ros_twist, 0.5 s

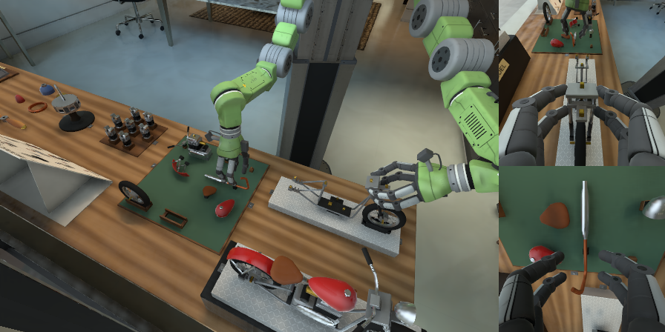R 476 -370 69, 21 4 -98, -89 43 -17, 50, tips 18 -33 146, 18 33 147, -18 33 147, -18 -33 147. L 603 6 181, -32 -69 -65, -91 42 0, 38, tips 18 27 146, 18 -28 146, -18 -26 146, -18 26 146. Base. Camera 989 -327 689, -66 1 -75, -1 100 2

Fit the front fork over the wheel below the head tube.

right_twist: {linear: {x: 0.000, y: 0.000, z: 0.000}, angular: {x: 0.00, y: 0.00, z: 0.00}}
right_gripper: {position: 0.049}
right_thumb: {thumb_x: 0.000, thumb_y: 0.000, thumb_z: 0.000}
right_index: {index_x: 0.000, index_y: 0.000, index_z: 0.000}
right_middle: {middle_x: 0.000, middle_y: 0.000, middle_z: 0.000}
right_ring: {ring_x: 0.000, ring_y: 0.000, ring_z: 0.000}
left_twist: {linear: {x: 0.009, y: 0.017, z: -0.032}, angular: {x: 0.00, y: 0.00, z: 0.00}}
left_gripper: {position: 0.024}
left_thumb: {thumb_x: 0.000, thumb_y: 0.000, thumb_z: 0.000}
left_index: {index_x: 0.000, index_y: 0.000, index_z: 0.000}
left_middle: {middle_x: 0.000, middle_y: 0.000, middle_z: 0.000}
left_ring: {ring_x: 0.000, ring_y: 0.000, ring_z: 0.000}
cmd_vel: {linear: {x: 0.000, y: 0.000}, angular: {z: 0.000}}
